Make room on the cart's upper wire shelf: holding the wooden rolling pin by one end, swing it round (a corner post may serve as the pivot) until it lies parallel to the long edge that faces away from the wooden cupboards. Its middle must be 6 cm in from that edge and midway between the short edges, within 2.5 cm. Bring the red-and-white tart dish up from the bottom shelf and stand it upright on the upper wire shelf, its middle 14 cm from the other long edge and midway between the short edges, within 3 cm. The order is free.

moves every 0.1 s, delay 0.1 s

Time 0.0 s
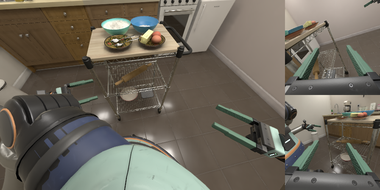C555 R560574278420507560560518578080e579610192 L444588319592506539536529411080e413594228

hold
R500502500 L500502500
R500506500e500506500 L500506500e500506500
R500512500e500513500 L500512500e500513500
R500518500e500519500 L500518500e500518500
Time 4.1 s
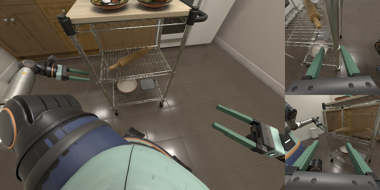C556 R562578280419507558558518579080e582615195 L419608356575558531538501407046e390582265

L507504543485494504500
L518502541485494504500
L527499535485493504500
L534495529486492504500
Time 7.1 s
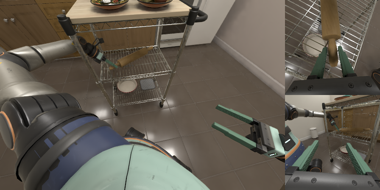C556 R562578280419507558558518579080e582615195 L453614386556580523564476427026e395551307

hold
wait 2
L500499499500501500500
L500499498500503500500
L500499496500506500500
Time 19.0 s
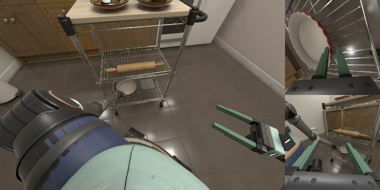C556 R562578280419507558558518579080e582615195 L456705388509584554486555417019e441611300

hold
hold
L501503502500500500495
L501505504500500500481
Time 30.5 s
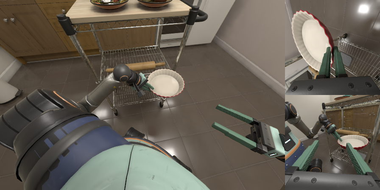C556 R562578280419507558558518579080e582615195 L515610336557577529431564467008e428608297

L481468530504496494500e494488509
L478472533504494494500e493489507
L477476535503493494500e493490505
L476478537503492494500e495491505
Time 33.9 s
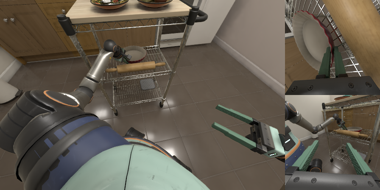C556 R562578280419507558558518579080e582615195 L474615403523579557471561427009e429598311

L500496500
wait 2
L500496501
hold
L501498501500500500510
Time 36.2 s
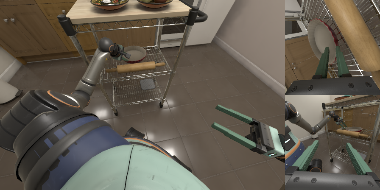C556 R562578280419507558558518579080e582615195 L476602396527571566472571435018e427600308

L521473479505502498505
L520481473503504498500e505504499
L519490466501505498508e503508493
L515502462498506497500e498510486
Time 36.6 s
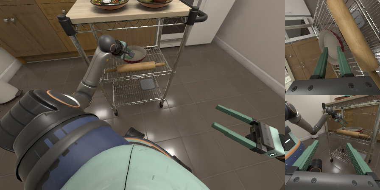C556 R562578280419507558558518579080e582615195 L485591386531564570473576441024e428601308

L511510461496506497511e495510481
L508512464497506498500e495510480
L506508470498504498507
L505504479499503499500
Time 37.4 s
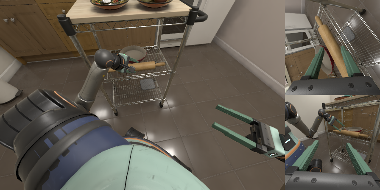C556 R562578280419507558558518579080e582615195 L492594363543565563471576442048e426607296

hold
hold
hold
L500501500
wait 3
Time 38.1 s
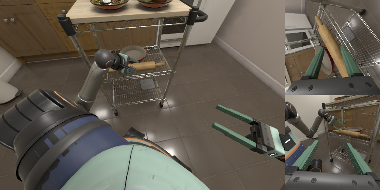C556 R562578280419507558558518579080e582615195 L492595363543565563471576442048e426607296

hold
hold
hold
hold
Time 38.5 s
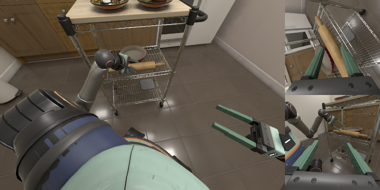C556 R562578280419507558558518579080e582615195 L492595363543565563471576442048e426607296

hold
hold
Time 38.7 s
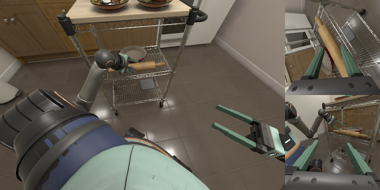C556 R562578280419507558558518579080e582615195 L492595363543565563471576442048e426607296

hold
hold
hold
hold
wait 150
done
